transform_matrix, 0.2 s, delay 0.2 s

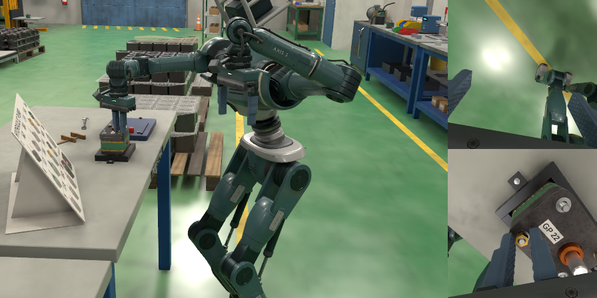R 479 -135 110, 0 0 -100, 53 -85 1, 18. L 351 438 294, 0 1 -100, 12 -99 -1, 110. Base. Camera 970 1476 623, -46 -82 -33, -88 48 3
right matrix: 0.847 0.532 0.003 0.479 0.532 -0.847 -0.005 -0.135 0.000 0.005 -1.000 0.110; gripper: 0.018
left matrix: 0.993 0.120 -0.004 0.351 0.120 -0.993 0.013 0.438 -0.003 -0.014 -1.000 0.294; gripper: 0.110
base: 0.000 0.000 0.000

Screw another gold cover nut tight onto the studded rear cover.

right matrix: 0.070 0.998 0.005 0.479 0.998 -0.070 -0.001 -0.136 -0.001 0.005 -1.000 0.111
left matrix: 0.993 0.120 -0.005 0.351 0.120 -0.993 0.013 0.438 -0.003 -0.014 -1.000 0.294
